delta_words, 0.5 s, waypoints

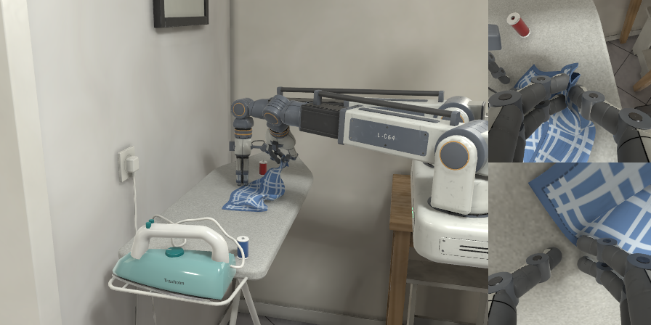R -6 552 1709, -1 100 -3, -5 -3 -100, 14, tips 0 -16 146, 12 15 147, -12 15 147. L 120 448 1607, 12 75 66, 88 23 -42, 0, tips 0 8 144, 12 -7 146, -12 -9 146. Camera 1451, 0 28 96, 100 0 0

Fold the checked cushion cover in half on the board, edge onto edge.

R right 25 up 25 near 2 tipnear 6 cw 2 open 1t500499500i500500499m500500500 L right 0t500489495i500509496m500511496
